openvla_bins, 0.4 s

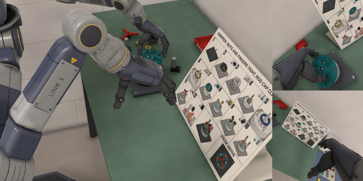R 15 20 820, 2 77 64, 96 -19 20, 96, tips 15 -12 123, 21 106 124, 4 106 125, -13 107 122, -28 104 102. L 57 -136 1336, -8 82 56, -97 7 -24, 73, tips 16 -3 125, 24 -91 126, 6 -90 125, -10 -43 56, -22 -42 51. Base. Camera 865, -2 -77 -64

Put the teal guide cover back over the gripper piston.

128 128 128 128 128 128 255 128 128 128 128 128 128 128 128 128 128 128 128 128 128 128 128 134 133 128 128 128 154 128 128 128 128 128 128 128 128 128 128 128 128 128 128 128 128 128 128
